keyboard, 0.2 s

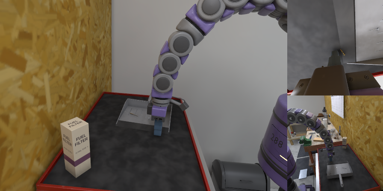R 82 411 631, 1 100 -1, 20 0 98, 0. Camera 427, 2 38 92, 100 -6 0

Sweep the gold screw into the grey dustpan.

> f3 w1
